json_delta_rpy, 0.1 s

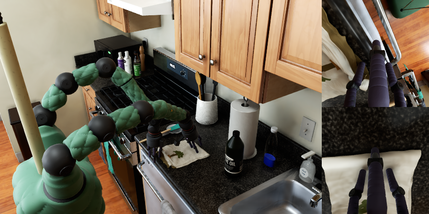R 755 -4 21, 34 0 -94, 46 -87 17, 50. L 516 48 15, -6 0 -100, -100 0 6, 50. Camera -7 -1103 1027, 39 78 -49, 88 -48 -5

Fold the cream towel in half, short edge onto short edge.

{"right": {"position": {"x": 3.9, "y": -0.2, "z": -0.2}}, "left": {"position": {"x": 0.1, "y": 0.1, "z": -0.3}}}
